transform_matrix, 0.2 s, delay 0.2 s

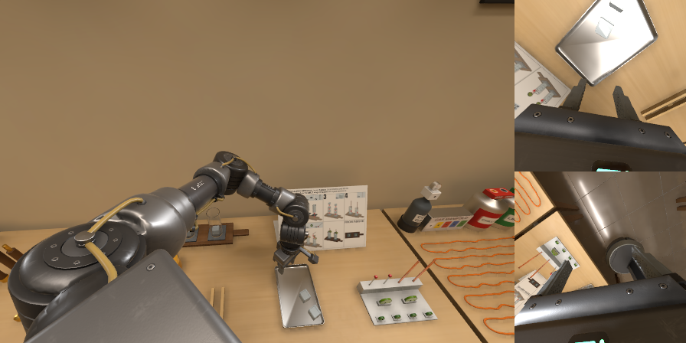R 505 -394 383, 0 0 -100, -86 -50 0, 110. L 472 226 131, 0 0 -100, -99 12 0, 50. Base. Head 41 37. Camera 116 58 856, 60 53 -60, 66 -75 0
right matrix: 0.503 -0.864 -0.001 0.505 -0.864 -0.503 -0.004 -0.394 0.003 0.003 -1.000 0.383; gripper: 0.110
left matrix: -0.116 -0.993 -0.004 0.472 -0.993 0.116 0.003 0.226 -0.003 0.004 -1.000 0.131; gripper: 0.050
base: 0.000 0.000 0.000
head: 0.724 0.642

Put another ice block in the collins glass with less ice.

right matrix: 0.503 -0.864 -0.001 0.504 -0.864 -0.503 -0.003 -0.394 0.002 0.002 -1.000 0.383
left matrix: -0.314 -0.949 -0.002 0.474 -0.949 0.314 0.000 0.151 0.001 0.002 -1.000 0.096
